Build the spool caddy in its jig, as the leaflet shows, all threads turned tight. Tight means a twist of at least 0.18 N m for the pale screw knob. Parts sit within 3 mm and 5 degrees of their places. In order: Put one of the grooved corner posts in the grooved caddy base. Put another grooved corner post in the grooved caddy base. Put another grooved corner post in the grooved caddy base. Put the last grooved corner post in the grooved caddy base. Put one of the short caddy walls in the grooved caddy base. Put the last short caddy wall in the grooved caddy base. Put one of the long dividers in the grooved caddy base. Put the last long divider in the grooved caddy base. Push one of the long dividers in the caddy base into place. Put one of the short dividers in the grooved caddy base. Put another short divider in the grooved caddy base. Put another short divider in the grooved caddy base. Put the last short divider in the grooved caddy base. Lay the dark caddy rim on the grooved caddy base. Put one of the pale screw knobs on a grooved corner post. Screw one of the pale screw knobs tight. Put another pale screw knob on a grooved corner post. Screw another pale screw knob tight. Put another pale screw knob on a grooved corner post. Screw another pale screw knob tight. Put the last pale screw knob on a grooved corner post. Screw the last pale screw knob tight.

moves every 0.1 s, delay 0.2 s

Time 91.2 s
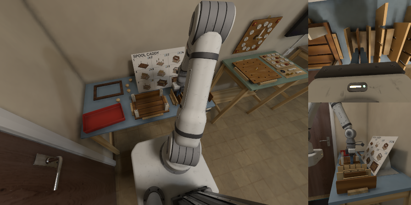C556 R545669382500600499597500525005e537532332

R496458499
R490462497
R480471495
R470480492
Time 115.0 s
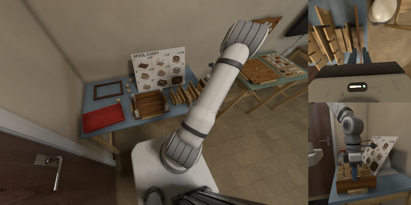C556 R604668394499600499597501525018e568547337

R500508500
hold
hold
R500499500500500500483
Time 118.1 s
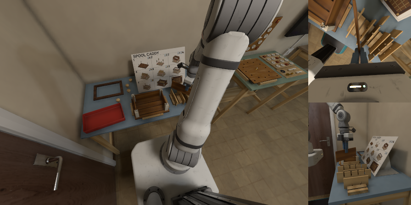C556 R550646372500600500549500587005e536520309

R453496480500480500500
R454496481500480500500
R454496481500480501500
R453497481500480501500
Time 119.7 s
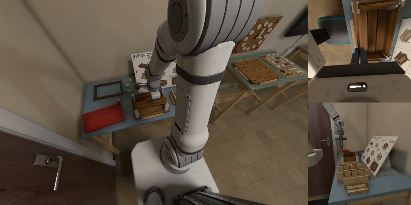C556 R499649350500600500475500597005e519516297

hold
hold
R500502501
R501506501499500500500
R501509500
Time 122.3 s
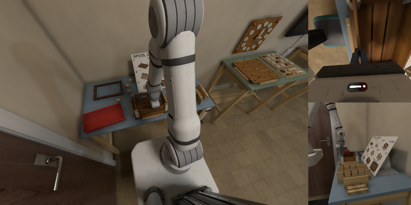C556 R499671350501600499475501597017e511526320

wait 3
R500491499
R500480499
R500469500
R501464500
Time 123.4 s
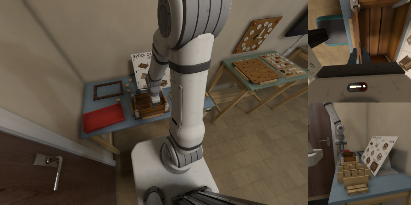C556 R501655351500600500478500597017e517518304

R521500513500516500500
R525501514500518500500
R527501515500520500500
R527501516500520499500
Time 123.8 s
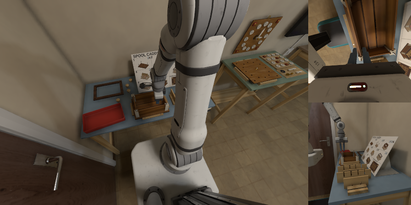C556 R509653356500600500499500600017e521518305

R526501516500520499500
R526500516500520500500
R527500515500520500500
R527501515500520499500
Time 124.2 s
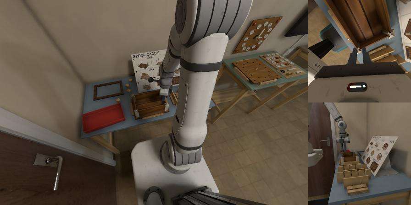C556 R520654362500600499527501596017e525519309

R527501516500519499500
R526501516500519500500
R527501516500520500500
R527500515501520500500
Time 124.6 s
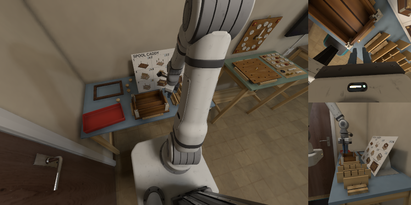C556 R529654368500600499549501587017e529521314

R526500515500520499500
R526500515500520499500
R527501516500520499500
R527501516500519500500
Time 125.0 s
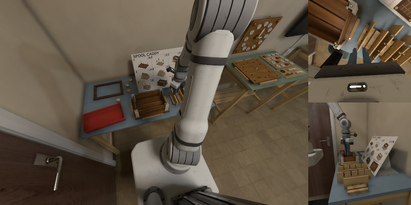C556 R540654374500600499572501570017e534523318

R527500516500519500500
R526501515500519500500
R524501514500519500500
R522501512500517500500
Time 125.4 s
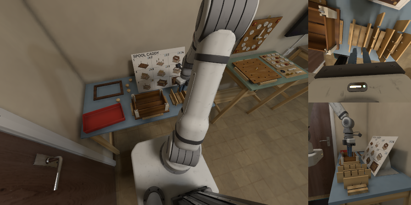C556 R552655381500600499589501545017e539526322

R517504510501512499500
R511509506500508499500
R505514504500505500500
R502516502500502500500
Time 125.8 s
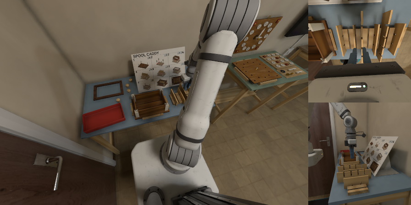C556 R559657385500600499596500527017e543529326

R501514500
R500508499
hold
hold
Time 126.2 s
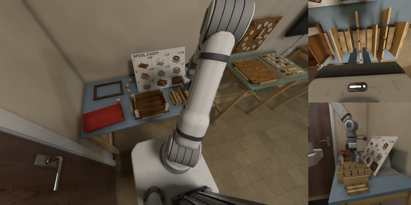C556 R560662386500600499597500525017e544531329

R500500500
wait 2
R500506500
R499514500
R499521500
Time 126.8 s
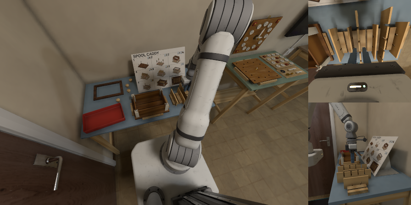C556 R560664386500600499597500526017e544532330

R500522500
R500520499
R500516499
R500510500
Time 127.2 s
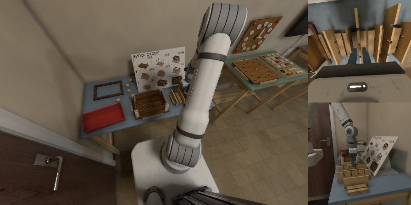C556 R560672386500600499597500526017e546536335

hold
hold
R500499500501500500483
hold
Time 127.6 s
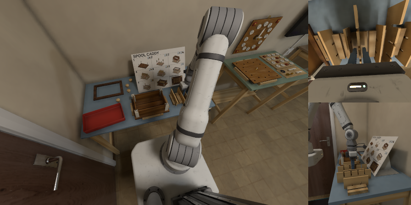C556 R560674386500600499597500526017e546538337

hold
hold
hold
hold
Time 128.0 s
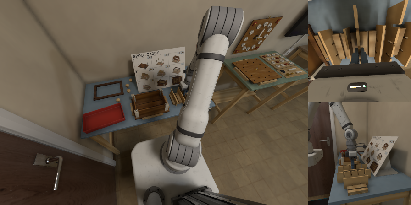C556 R560674386500600500597500526005e546537337

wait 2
R500490500
R500479500
R500466500
R500459499
R497457498500498500500
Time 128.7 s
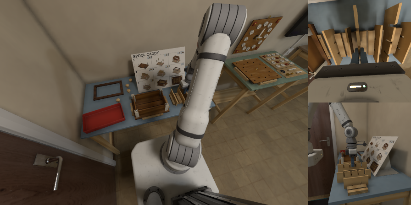C556 R560664386500600500597500526005e545533332

R493462495499495500500
R487474492499491500500
R483485488500487500500
R478493485500484500500
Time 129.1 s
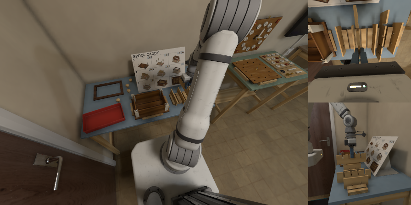C556 R556651383500600499594500534005e541526322

R475496482500482500500
R473497481500481500500
R472497481500480500500
R472497482500480501500
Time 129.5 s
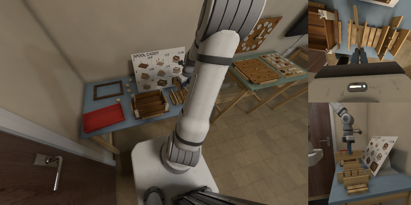C556 R547650377501600500584500554005e536522315

R472497483499480501500
R471496486500480500500
R470496488500480500500
R470497490500480500500
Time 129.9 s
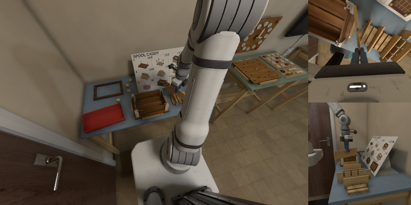C556 R536648370500600500566500575005e531520310

R470497492499480501500
R469497495500480501500
R468496497500480500500
R467497500500480500500
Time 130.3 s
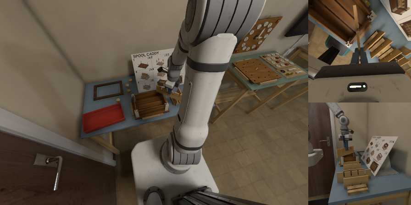C556 R522647367500600500539500592005e526518306

R467497502500480500500
R467497504500481501500
R466497505500481501500
R466497506500480501500
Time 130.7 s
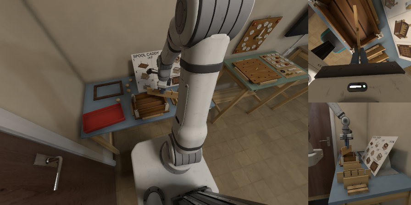C556 R510646368501600500516500599005e522518306

R466497507500480500500
R468497506500482500500
R472498505500484500500
R479501504500487501500
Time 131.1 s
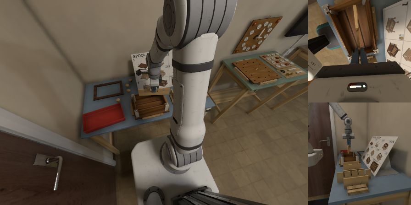C556 R497645370501600500488500599005e516520309

R485506503500491501500
R492513502
R497517500500498500500
R500514499
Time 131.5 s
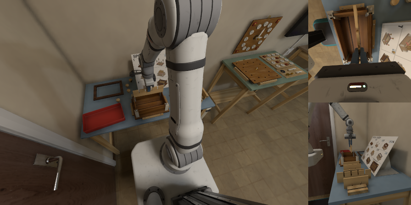C556 R490647372500600500475500597005e513521312

R501508500
hold
hold
hold
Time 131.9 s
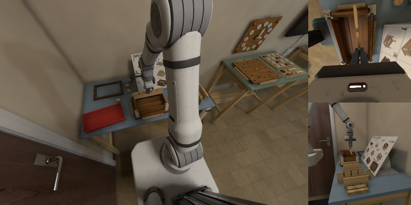C556 R490651372500600500474500597005e512523315

R500501500
R500503500
R501505500
R501505500
R500505500
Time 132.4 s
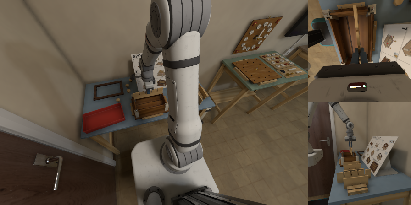C556 R490653372500600500474500597005e512523315

R500506500
R500506499
R500506499
R500504500
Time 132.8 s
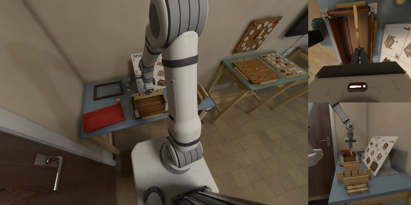C556 R490655372500600500474500597005e511524317

R500502500
hold
hold
R500506500
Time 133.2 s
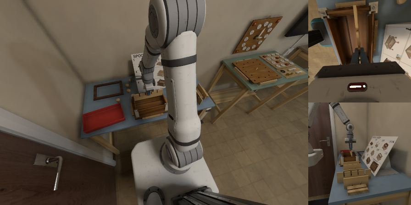C556 R490656372500600500474500597005e511525318

R500512500
R500520500
R500523500
R500526499
R500524500
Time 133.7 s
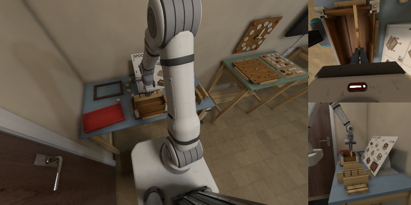C556 R490662372500600500474500597005e509528323

R500518500
R500511500
R500506500
R500504500
